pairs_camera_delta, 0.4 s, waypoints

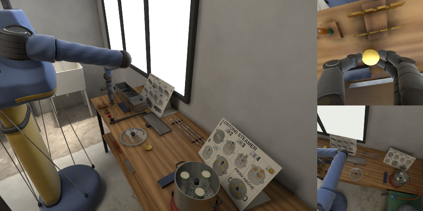R -459 -41 1759, 1 86 52, -31 -49 82, 41, tips 0 -32 176, 15 30 178, -15 31 178. Base. Camera 916, -1 -86 -51

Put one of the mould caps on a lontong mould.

position x=+75 y=+23 z=-127 rotation rx=-0.4 ry=-2.4 rz=-1.5 grip=-15 thumb thumb_x=+0 thumb_y=+13 thumb_z=-3 index index_x=+0 index_y=-10 index_z=-3 middle middle_x=+0 middle_y=-9 middle_z=-2 | base forward=+0 left=+0 turn_left=+0.0
